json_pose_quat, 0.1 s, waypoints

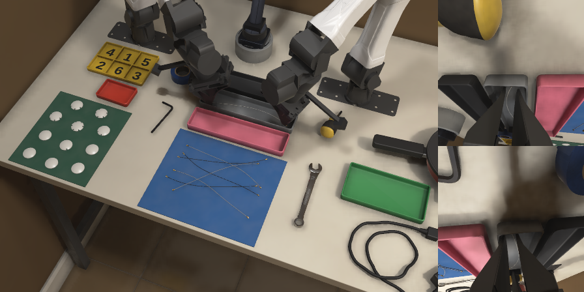R 221 -41 21, -12 43 -90, -98 -21 3, 16. L 217 162 24, -16 -37 -92, 95 -31 -4, 16. Camera 1018 316 1012, -55 -23 -81, -37 93 -1
{"right": {"position": [0.221, -0.041, 0.021], "rotation": [0.131, -0.756, 0.614, 0.185], "gripper": 0.016}, "left": {"position": [0.217, 0.162, 0.024], "rotation": [0.105, 0.791, 0.576, -0.176], "gripper": 0.016}}

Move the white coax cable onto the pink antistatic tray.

{"right": {"position": [0.221, -0.041, 0.018]}, "left": {"position": [0.217, 0.162, 0.018], "rotation": [0.108, 0.786, 0.583, -0.176]}}
